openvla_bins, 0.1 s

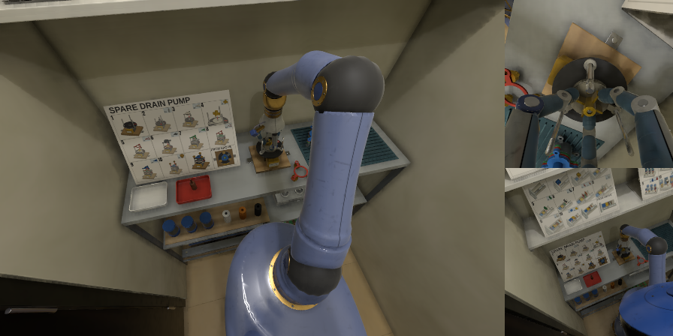R 70 -100 784, 1 58 81, -23 -79 57, 28, tips 0 -23 146, 19 11 146, -18 11 146. Base. Head -11 55. Camera 674, 0 -58 -82

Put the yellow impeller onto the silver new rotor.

128 128 128 128 128 128 23 128 128 128 130 128 129 128 128 128 128 128 128 128 128
